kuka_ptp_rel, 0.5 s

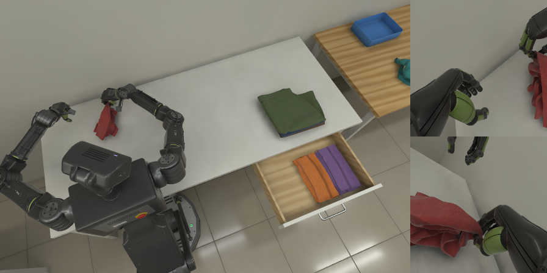R joints 61 19 -56 64 78 -45 -31, 650 -19 862, 21 24 -95, 53 79 31, 2, tips 16 43 120, 21 59 124, 4 61 123, -13 61 121, -28 63 109. L joints 78 43 -74 97 51 -69 48, 600 177 946, 10 0 -100, -99 13 -10, 36, tips 14 -21 125, 21 -72 126, 4 -72 125, -12 -73 121, -28 -75 110. Torso joints 376. Base. Camera -298 -237 2066, 40 -15 -90, -40 -92 -2

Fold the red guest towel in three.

R: PTP_REL {A1 -0.04, A2 -0.01, A3 -0.02, A4 0.04, A5 -0.05, A6 0.04, A7 0.04}
R: GRIP(0.0)
R: SET_thumb({thumb_x 2.4, thumb_y 10.7, thumb_z -7.0})
R: SET_index({index_x 0.5, index_y -9.5, index_z -3.7})
R: SET_middle({middle_x 0.7, middle_y -6.2, middle_z -1.8})
R: SET_ring({ring_x 0.0, ring_y -3.5, ring_z 0.0})
R: SET_little({little_x -0.1, little_y -2.8, little_z 0.0})
L: GRIP(35.9)
